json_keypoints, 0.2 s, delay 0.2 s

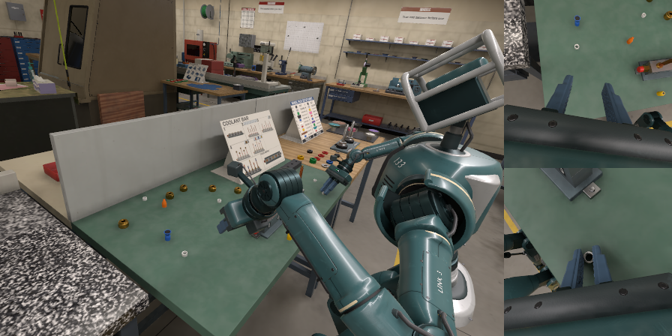R 372 -281 17, 32 56 -76, 87 -50 0, 15. L 400 409 208, 58 -21 -79, -34 -94 0, 45. Base. Camera 116 829 586, 46 -78 -42, -83 -54 10
{"right": {"points": [332.9, -348.1, 108.9, 356.6, -272.2, 17.3, 387.0, -289.7, 17.5]}, "left": {"points": [329.7, 434.1, 301.7, 388.4, 378.3, 207.4, 410.8, 439.5, 207.6]}, "base": [0.0, 0.0, 0.000]}

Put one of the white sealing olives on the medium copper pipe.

{"right": {"points": [337.3, -331.1, 148.9, 369.5, -259.9, 57.4, 386.6, -270.3, 57.4]}, "base": [-0.1, 0.2, 0.000]}
